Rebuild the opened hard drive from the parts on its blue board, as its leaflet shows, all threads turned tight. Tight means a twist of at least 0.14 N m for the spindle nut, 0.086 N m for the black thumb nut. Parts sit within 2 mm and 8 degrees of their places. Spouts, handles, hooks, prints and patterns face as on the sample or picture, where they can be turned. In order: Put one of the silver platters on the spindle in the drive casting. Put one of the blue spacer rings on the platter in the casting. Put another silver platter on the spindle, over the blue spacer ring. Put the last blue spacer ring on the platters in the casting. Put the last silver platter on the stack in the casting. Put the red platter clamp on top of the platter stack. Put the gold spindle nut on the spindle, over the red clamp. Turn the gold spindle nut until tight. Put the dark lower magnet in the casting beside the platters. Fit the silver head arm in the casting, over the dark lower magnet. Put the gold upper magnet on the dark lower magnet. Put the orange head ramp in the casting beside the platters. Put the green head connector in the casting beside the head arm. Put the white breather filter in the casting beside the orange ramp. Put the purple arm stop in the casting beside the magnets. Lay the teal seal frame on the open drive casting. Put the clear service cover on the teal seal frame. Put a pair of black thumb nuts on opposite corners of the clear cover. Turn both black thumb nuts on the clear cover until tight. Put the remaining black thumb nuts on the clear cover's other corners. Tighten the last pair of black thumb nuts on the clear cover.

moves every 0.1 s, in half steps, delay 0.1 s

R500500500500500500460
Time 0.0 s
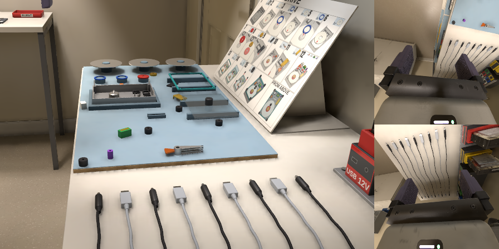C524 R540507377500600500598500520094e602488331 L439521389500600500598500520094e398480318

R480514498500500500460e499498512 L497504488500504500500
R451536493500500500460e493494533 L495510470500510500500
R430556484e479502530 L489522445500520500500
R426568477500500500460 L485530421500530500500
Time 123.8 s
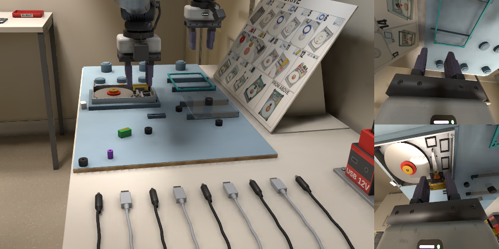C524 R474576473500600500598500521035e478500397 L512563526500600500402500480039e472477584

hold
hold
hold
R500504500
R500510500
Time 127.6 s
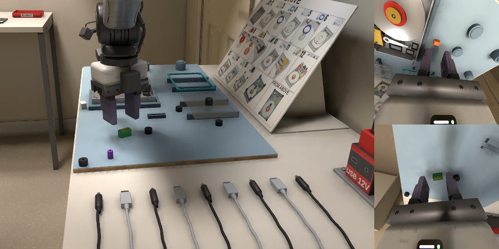C524 R471578427500600500577500564039e486488360 L459576498500600500464500593024e465488568

R500500500 L486518491500512500500
L496510499
hold
hold
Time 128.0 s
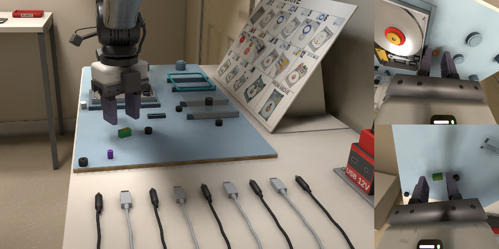C524 R471578427500600500577500564039e486488360 L457578497500600500469500595024e465489566

hold
R499516502500500500495 L499516502
R499530504 L499530502
R499528502 L499526502500502500500
R502516501 L500516500
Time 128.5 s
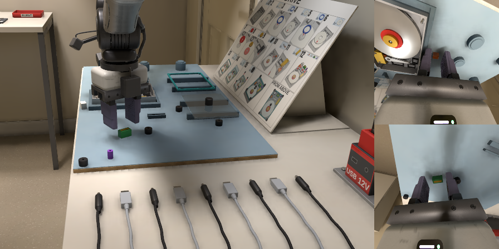C524 R471582427500600500577500564039e486489362 L457582497500600500469500595024e465490564

R502508501
hold
hold
hold
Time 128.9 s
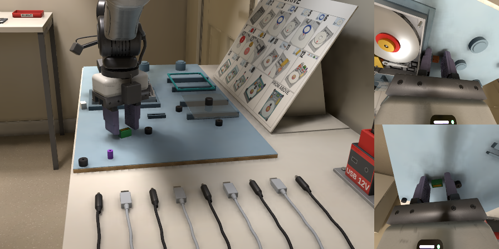C524 R471584427500600500577500564034e486490363 L457584497500600500470500595024e465490563

hold
hold
R500500500500500500466 L500500500500500500476
hold
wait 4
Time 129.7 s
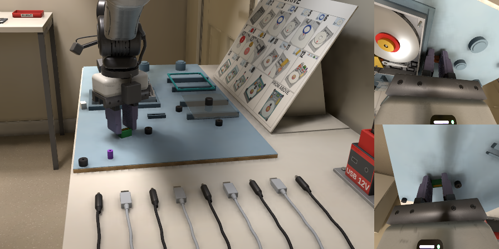C524 R471584427500600500577500564023e486490363 L457584497500600500470500595013e465490563

L500494500500498500500
L500480500500496500500
L506470495500482500500
L514466488500456500500
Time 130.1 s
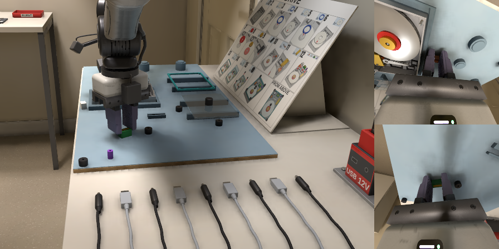C524 R471584427500600500577500564023e486490363 L457581497500600500467500594013e464489565

L522472482500434500500
L525482478500424500500
L528490475500418500500e467502479
L528496475500416500500
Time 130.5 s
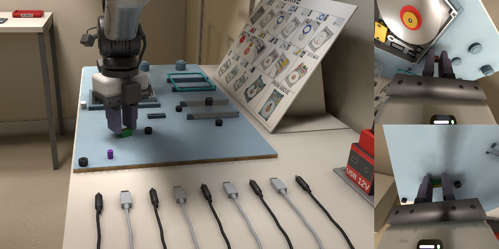C524 R471584427500600500577500564023e486490363 L462576493500600500426500567013e457488563

L528500477500416500500
R498500499 L526504477500416500500
L525506478500422500500
L522508484500436500500
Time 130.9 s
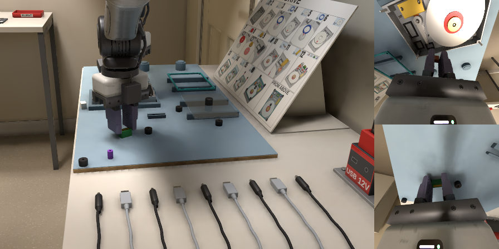C524 R471584427500600500577500564023e486490363 L468576488500600500401500511013e449489555

L516510488501454498500
L509510492501472498500
L503508497500486500500
hold
